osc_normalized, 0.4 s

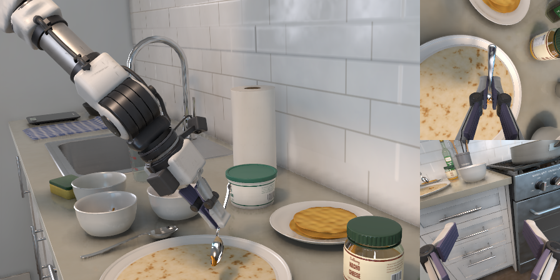R 571 -316 923, 85 52 -9, 50 -85 -16, 96. L 743 241 1015, 45 31 -84, 88 -33 35, 5. Camera 997 -434 1313, -35 91 -23, 94 35 -5

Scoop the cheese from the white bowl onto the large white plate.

[0.000, 0.000, 0.000, 0.000, 0.000, 0.000, -1.00, 0.049, -0.122, 0.029, 0.276, -0.210, -0.198, 1.00]
